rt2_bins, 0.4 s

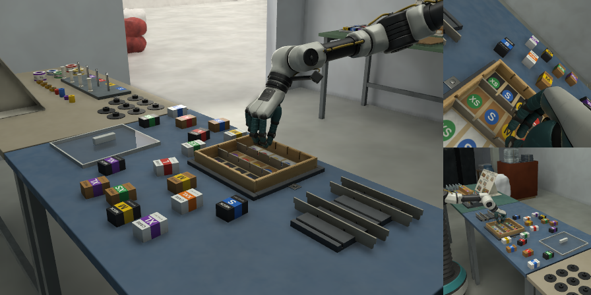R 424 -598 70, 1 1 -100, 99 11 2, 5, tips 16 38 124, 22 59 124, 5 56 122, -10 40 66, -22 39 60. Base. Camera 1221 155 499, -60 -70 -38, -76 65 -2

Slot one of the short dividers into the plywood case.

0 148 200 135 127 129 125 222 128 125 128 130 130 129 129 131 130 128 128 128 128 128 128 128 128 128
